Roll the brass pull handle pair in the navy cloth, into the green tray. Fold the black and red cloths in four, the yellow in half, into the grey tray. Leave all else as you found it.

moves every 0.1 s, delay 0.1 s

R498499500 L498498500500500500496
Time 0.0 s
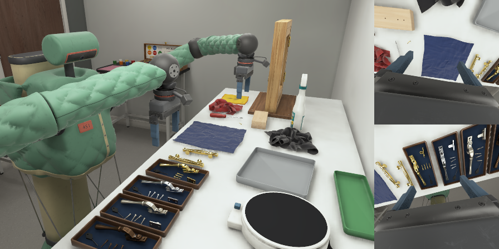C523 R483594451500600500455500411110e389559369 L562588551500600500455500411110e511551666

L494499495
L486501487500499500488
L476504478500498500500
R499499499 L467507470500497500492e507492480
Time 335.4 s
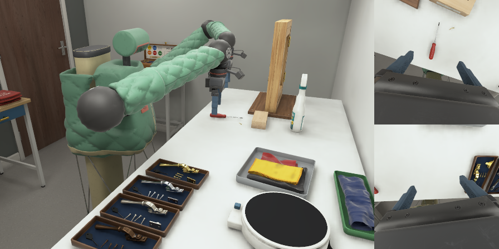C523 R528591509500600500479500402108e443558420 L551590604507600499478500403109e533531730

hold
hold
hold
hold
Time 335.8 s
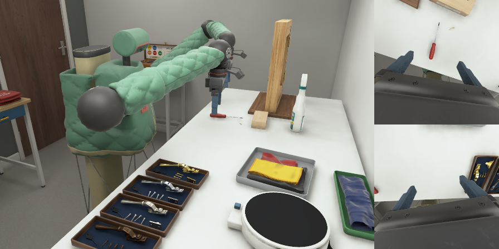C523 R528591509500600500478500402108e443558420 L551590604507600499478500403109e533531730

done
